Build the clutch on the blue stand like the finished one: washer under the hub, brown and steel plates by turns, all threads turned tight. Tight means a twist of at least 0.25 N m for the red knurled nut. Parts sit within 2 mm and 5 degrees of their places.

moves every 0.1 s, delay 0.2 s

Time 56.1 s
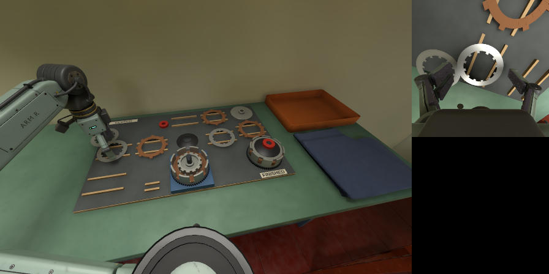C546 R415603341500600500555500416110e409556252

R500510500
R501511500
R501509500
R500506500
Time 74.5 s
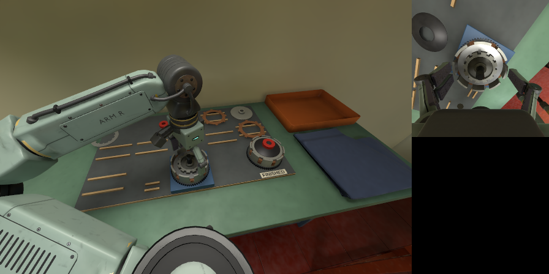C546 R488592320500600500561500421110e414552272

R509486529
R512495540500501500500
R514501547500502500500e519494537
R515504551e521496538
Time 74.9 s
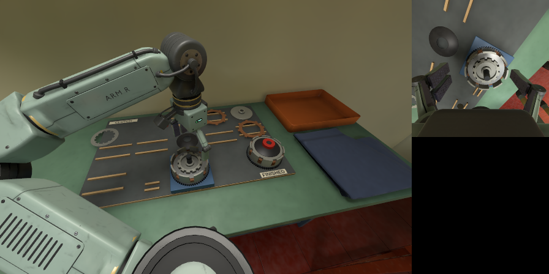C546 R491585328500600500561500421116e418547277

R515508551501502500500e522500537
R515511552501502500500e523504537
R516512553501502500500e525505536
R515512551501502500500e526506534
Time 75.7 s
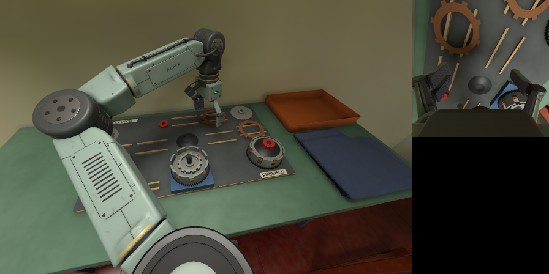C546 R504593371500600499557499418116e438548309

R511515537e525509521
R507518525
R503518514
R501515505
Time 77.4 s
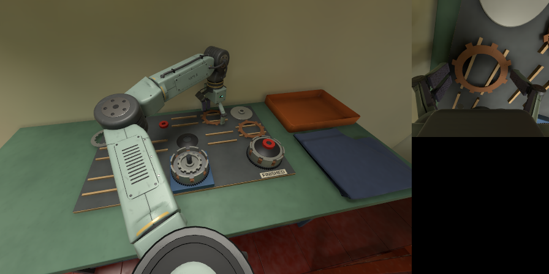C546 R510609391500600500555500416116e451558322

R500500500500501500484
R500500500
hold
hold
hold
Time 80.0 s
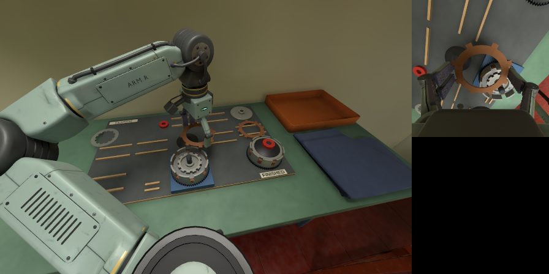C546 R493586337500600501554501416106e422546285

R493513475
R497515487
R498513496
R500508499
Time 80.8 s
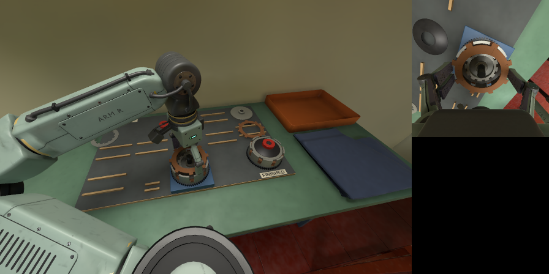C546 R488592320500600500554500416106e414552272

R500505500
R500505500
R500504500500500500510
R500503500500500500508
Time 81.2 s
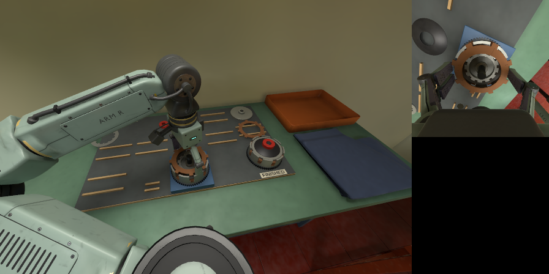C546 R488593320500600500554500416106e414553272

hold
hold
hold
hold
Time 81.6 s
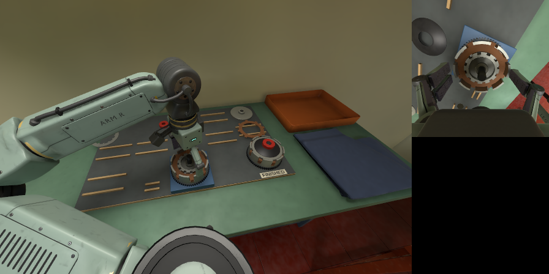C546 R488594320500600500554500416114e414554272

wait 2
R500494500
R500487500500500500460
R498477501500500500460e503487497
R493473503500499500460
R483478506500495500460e501487486
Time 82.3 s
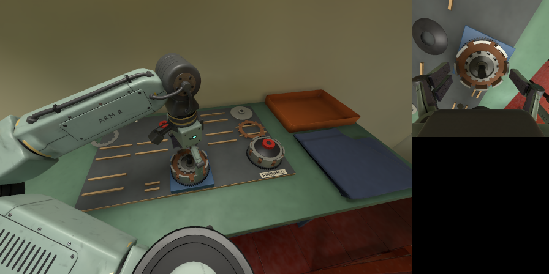C546 R488592320500600500554500416114e414553272

R472487510500490500460e499484474
R461495514500486500460e497489471
R453500518500483500460e496498476
R449505519500481500460e495506481
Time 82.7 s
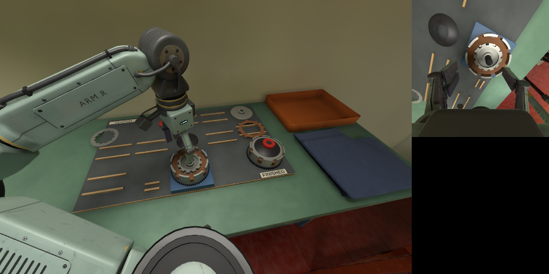C546 R481583322500600500560500420085e415546266

R450507519501481501460e496506485
R451509518501481501468e496507488
R449510519500480501500e497506491
R449511519500481501500e498505495
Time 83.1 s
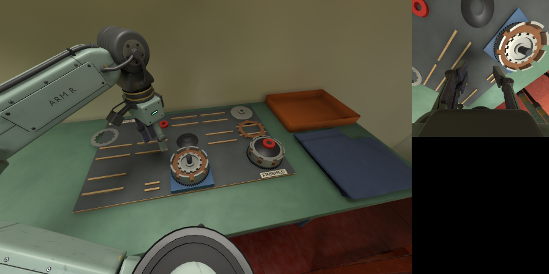C546 R461584330501600500578499438049e413547258

R450511519500481501500e498504498
R451511519501481501500e498505500
R449512519501480501500e499505504
R451511519501481501500e499506507
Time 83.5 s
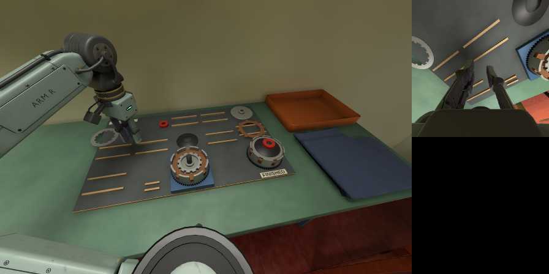C546 R440588338501600499593499462026e412550255

R451511519500481501500e500504511
R450511519500481501500e501503514
R451511519500481501500e502503516
R450511520501481501500
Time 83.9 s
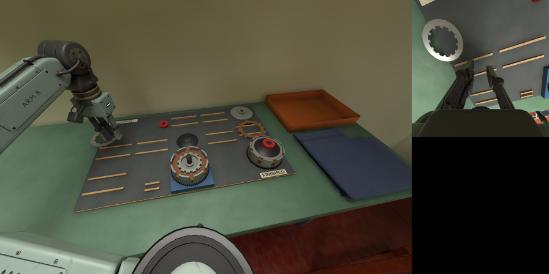C546 R418593346501600499599499490026e411552258

R452511520501482501500
R460511516501485501500
R469512513500488501500
R482513508500493501500
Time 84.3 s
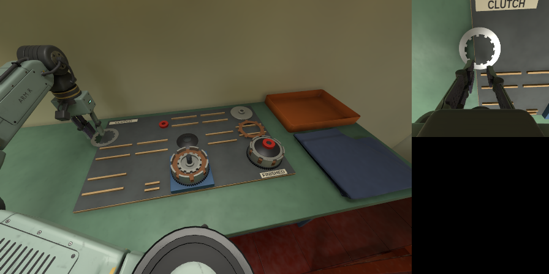C546 R398597353501600500599499517026e412554267

R492513504
R498509502501500501500e499501498
hold
hold
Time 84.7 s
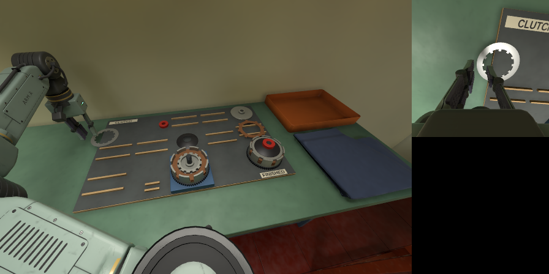C546 R388602357501600499596499528026e413558272

hold
hold
R501503500
R501507501
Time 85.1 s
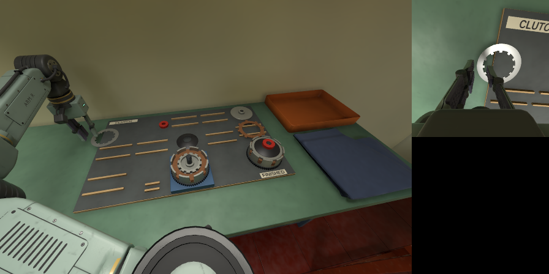C546 R388603357500600500596500528026e413557271

R501510501
R501510500
R500508500
R499505500
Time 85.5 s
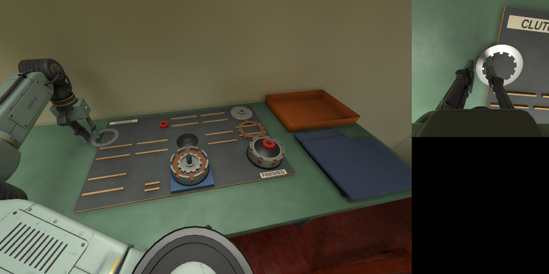C546 R389606357500600500596500528026e412559271

R500503500
R500501500
hold
R500500500500500500486
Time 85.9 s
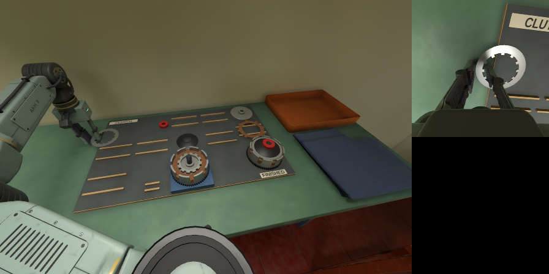C546 R389608357500600500596500528026e412560271

R500500500
hold
hold
hold
hold
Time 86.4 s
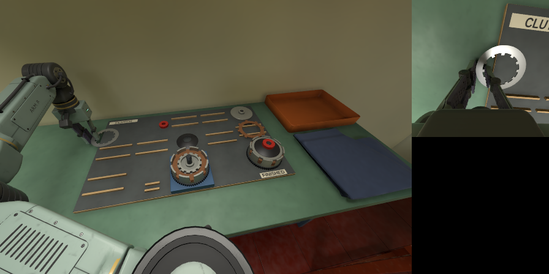C546 R389608357500600500596500528017e412560271

R500499500500500500495
R500494500
R501487500
R505479498
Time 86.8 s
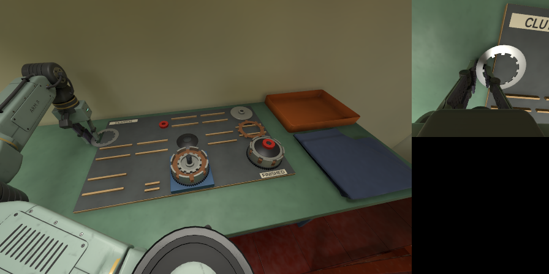C546 R389608357500600500596500528016e412560271

R512475494e502485494
R525478489e500485485
R537484484500501500500e498488477
R544488480e497491475
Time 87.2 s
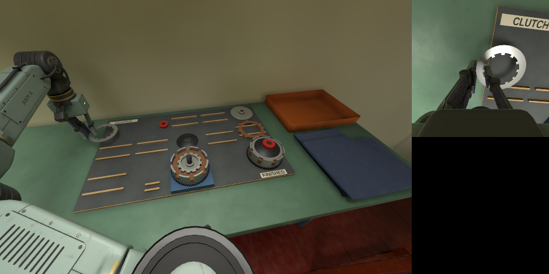C546 R392599356500600500596500528016e413556270

R548489478499501499500e498492476
R550489478499502498500e500491479
R550489478
R550488478500501499500
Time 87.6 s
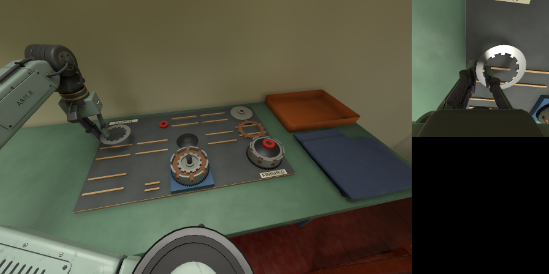C546 R411594347499600500597501526016e412551260

R550488478500501499500
R550488478499501499500e503489489
R550489478499501499500e505486491
R551488478499502499500e505486493
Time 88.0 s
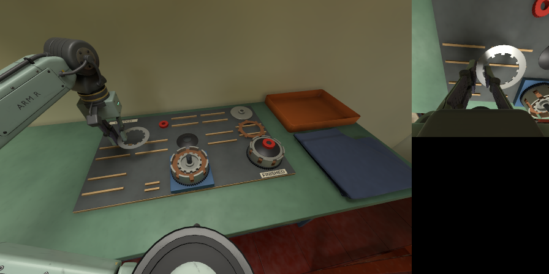C546 R432589338499600501597501524016e412548252

R550488478e505487496
R551489478e505487498
R551492478500501499500e506487500
R549495479500502499500e501498508
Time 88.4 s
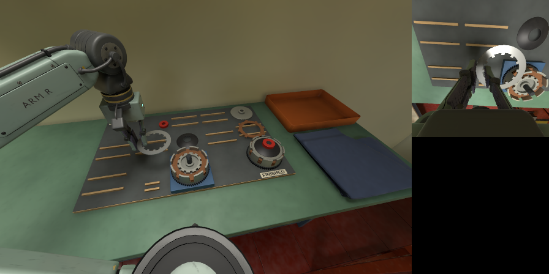C546 R453584328499600500597501522016e414542249

R546498480e498505515
R537505484
R525512489499501499500
R514515494
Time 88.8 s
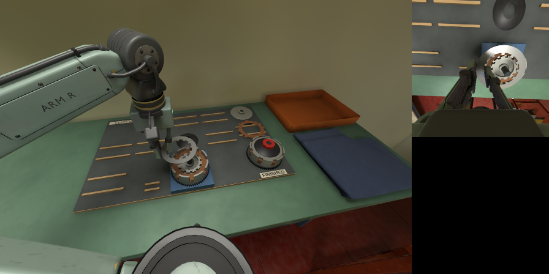C546 R472583320499600501598501521016e415539252

R506514498
R501509500
hold
hold
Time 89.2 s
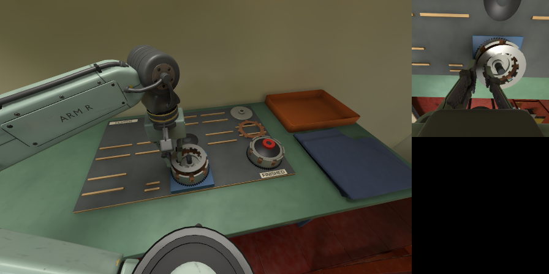C546 R478589317499600500598501520016e415540254

hold
R501502500
R501505500
R501506500
R500505500500500500510
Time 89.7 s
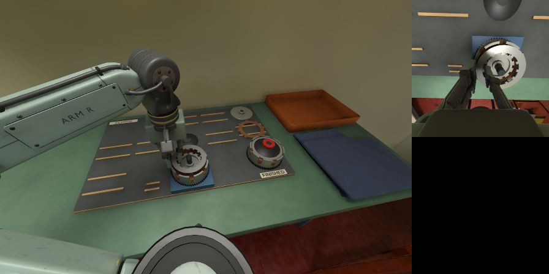C546 R478590318500600500598500520016e415541254

R500503500500500500509
hold
hold
hold
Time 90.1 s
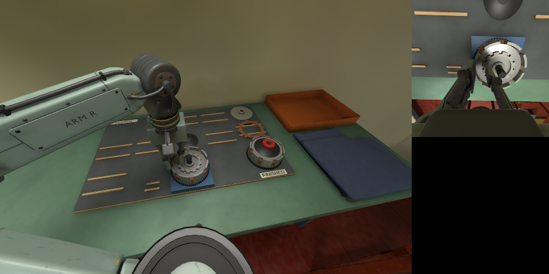C546 R478591318500600500598500520025e414542255

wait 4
R500499500
R500494500
R500487500500500500540
R502481502500500500540
R507478506500500500540
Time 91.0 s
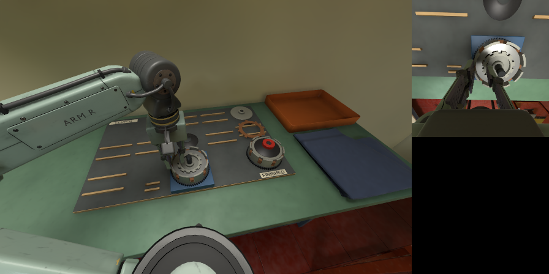C546 R478590318500600500598500520025e415542255

R517484513500502500540
R527493520500504500540e508499541
R536499527500506500540e513501554
R541501531500507499540e518504560
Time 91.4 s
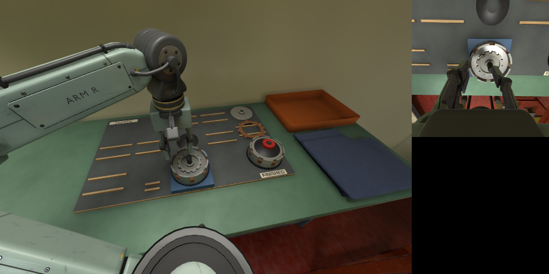C546 R483582321500600500598500518053e417538259

R544501533500507500540e522505561
R544503533500507500540
R543506533501508500500
R542508532501508499500
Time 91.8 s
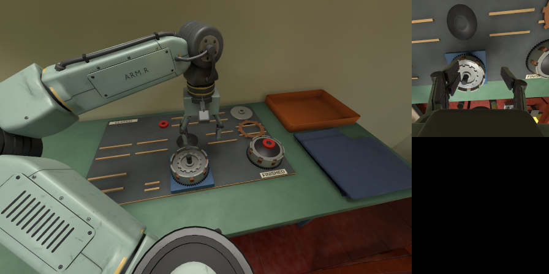C546 R500582334500600499600500508089e424539283

R543510532501507499500e532515548
R542511532501507500500
R544512533501508500500
R543511533501507499500
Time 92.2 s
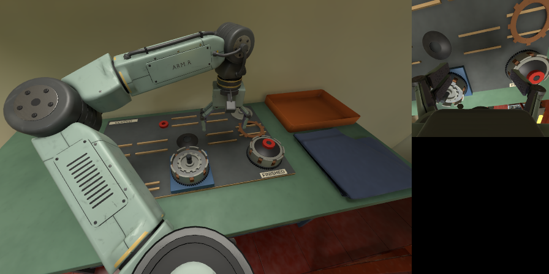C546 R518586348500600499600500497115e438540304

R543511533501507499500
R541511532501507500500e541506526
R537511529501507500500e538505521
R529512523501505499500e529507515
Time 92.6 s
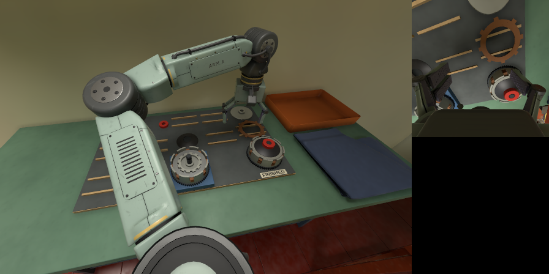C546 R536590361500600499599500487116e455545320

R519519515501504499500e517511511
R509525508e505512506
R503524503
R499518501
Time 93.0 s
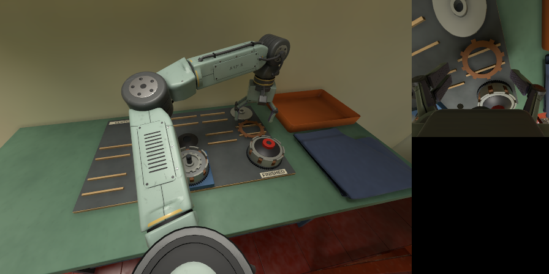C546 R547597370500600499598500480115e469548327

R499508500
hold
R500500500
hold
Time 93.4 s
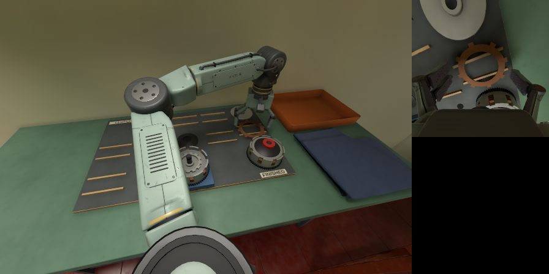C546 R548603370500600500598500480116e468551328

hold
R500504500
R500507499
R500510499
R500511500
R500510500
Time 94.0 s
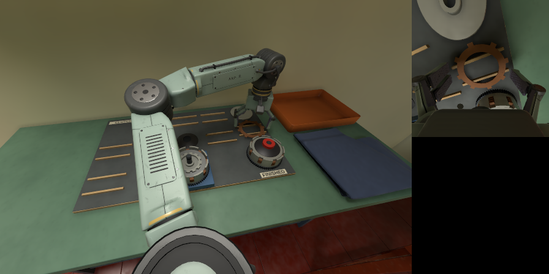C546 R548605370500600500598500480116e468552328

R500507500
hold
hold
R500500500500500500484
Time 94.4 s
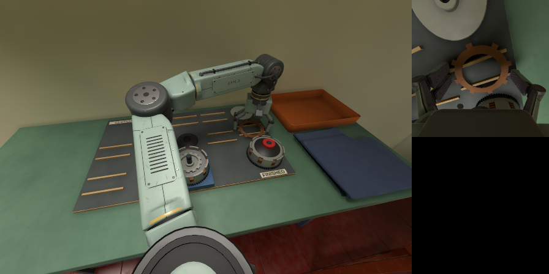C546 R548609370500600500598500480116e467554329

hold
hold
hold
hold
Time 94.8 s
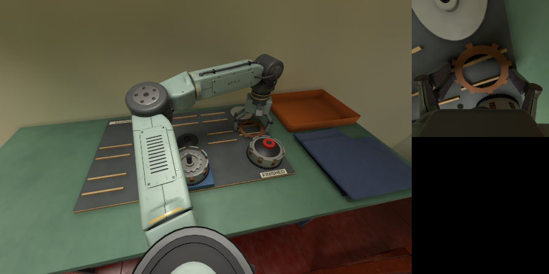C546 R548608370500600500598500480109e467554329

R500503500
R499505501
R499500501
R499492501
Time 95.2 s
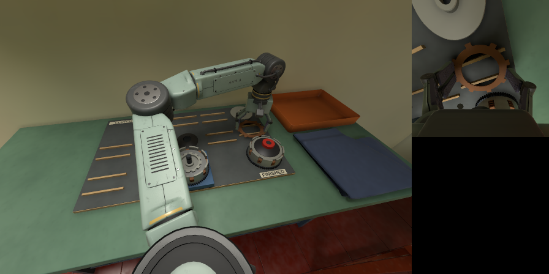C546 R548607370499600500598501479101e468554329

R498480500e498489496
R496470497e498483494
R489472490
R486482488
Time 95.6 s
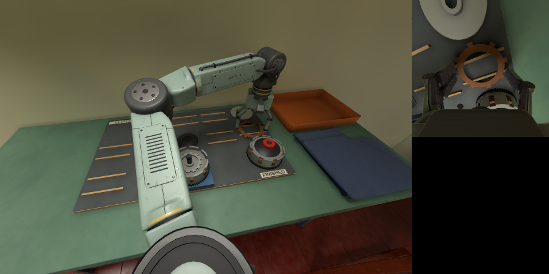C546 R547602370500600500598500480100e468552328

R491494493
hold
hold
R500500500
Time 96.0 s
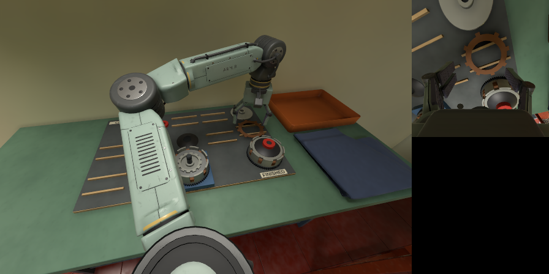C546 R543595366500600500598500480100e464548325

R500500500500500500520
R502502502500497500500
R505505504500493500500
R507508505500488500500
R509509506500485500500
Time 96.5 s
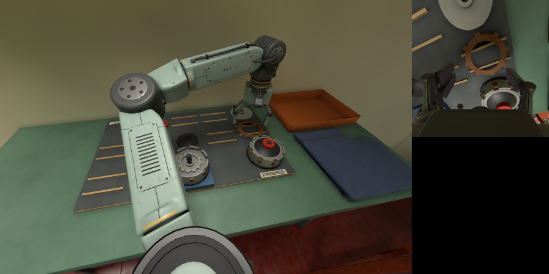C546 R544596367500600500598500481104e464548326

R508511506500484500500
R506514505500484500500
R503514503500486500500e502501501
R501512501501488500500
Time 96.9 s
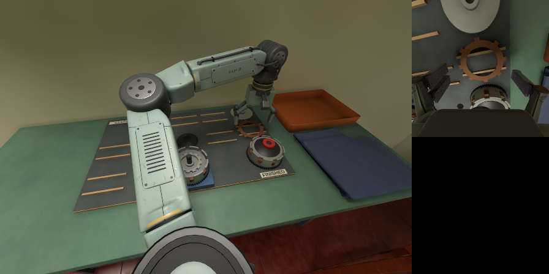C546 R547600369500600500600500501119e468549327

R500507500501493500500
R500503500500497500500
hold
hold
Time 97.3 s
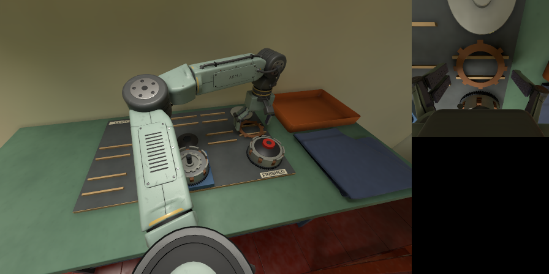C546 R548605370500600500598500518120e468549328

hold
R500503500
R500507500
R500510500
R500510501
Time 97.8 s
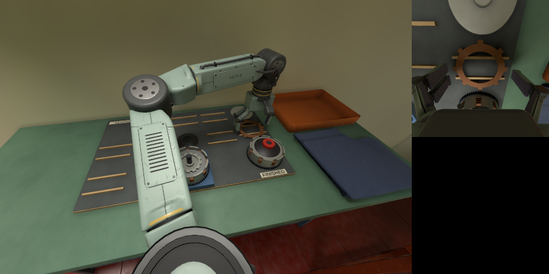C546 R548605370500600500598500519119e468550328

R500508501
R500505500
hold
R499501500
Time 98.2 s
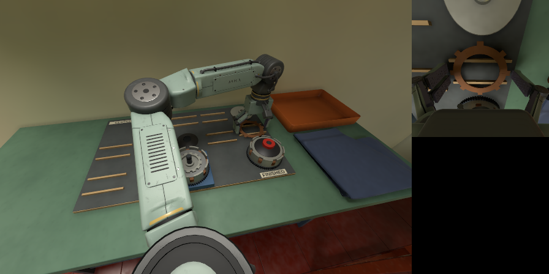C546 R548609370500600500598500519120e468552328

R500501500500500500489
hold
R500500500
hold
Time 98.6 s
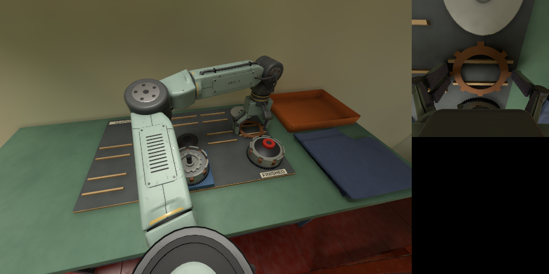C546 R548610370500600500598500519118e468552328

hold
R500500500500500500492
R500499500
R500496500
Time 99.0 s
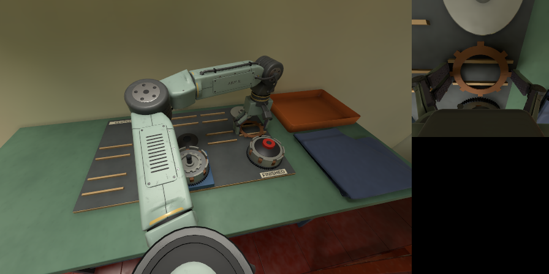C546 R548610370500600500598500519116e468552328

R500492500
R500487500
R500483500e501490497
R500484500e501490497
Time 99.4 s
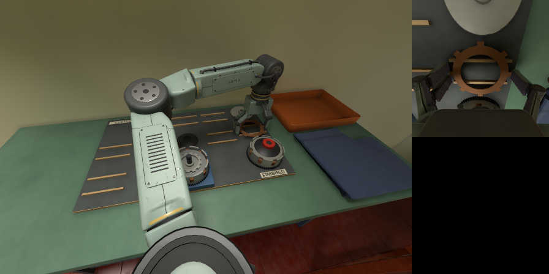C546 R548608370500600500598500519115e468552328

R500489500e501493498
R500495500
hold
hold
